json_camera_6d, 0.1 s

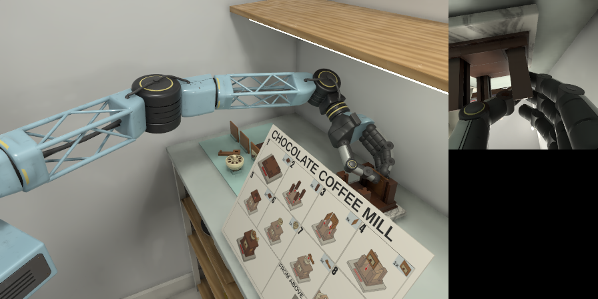R 390 59 888, 41 84 -35, 91 -40 12, 2, tips 0 -13 176, 30 7 178, 0 12 179, -30 3 176. Base. Camera 1438, -8 -85 -52
{"arm": {"position": [0.390, 0.059, 0.888], "rotation": [0.044, 0.371, 0.928, 0.910, -0.398, 0.116], "gripper": 0.002, "thumb": [0.000, -0.013, 0.176], "index": [0.030, 0.007, 0.178], "middle": [0.000, 0.012, 0.179], "ring": [-0.030, 0.003, 0.176]}, "base": [0.000, 0.000, 0.000]}

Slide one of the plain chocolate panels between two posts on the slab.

{"arm": {"position": [0.390, 0.059, 0.888], "rotation": [0.043, 0.371, 0.928, 0.910, -0.398, 0.117], "gripper": 0.004, "thumb": [0.000, -0.015, 0.176], "index": [0.030, 0.008, 0.178], "middle": [0.000, 0.013, 0.179], "ring": [-0.030, 0.005, 0.176]}, "base": [0.000, 0.000, 0.000]}
